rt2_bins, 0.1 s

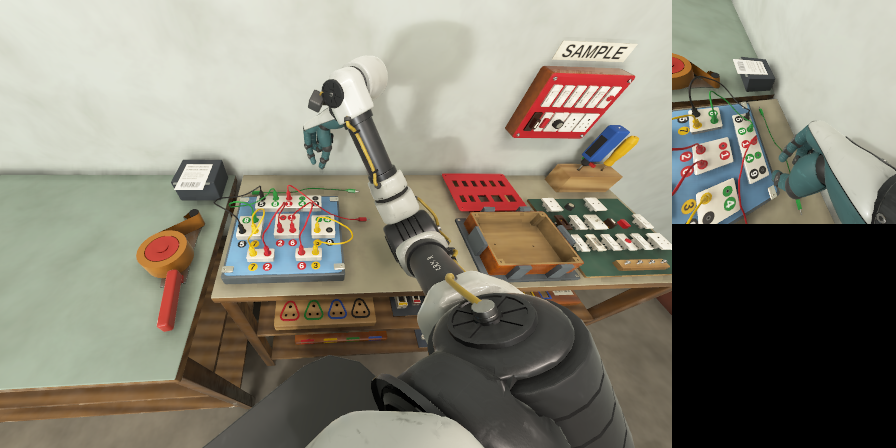R 531 -359 186, -15 13 -98, 98 14 -13, 6, tips 15 32 124, 15 62 125, 7 44 74, -10 40 66, -21 39 59. Base. Head -38 46. Camera 96 -54 578, 48 -42 -77, -61 -79 5

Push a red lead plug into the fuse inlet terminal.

0 118 119 128 112 123 115 238 128 128 128 128 128 128 128 128 128 128 128 128 128 128 128 128 128 128 128 128
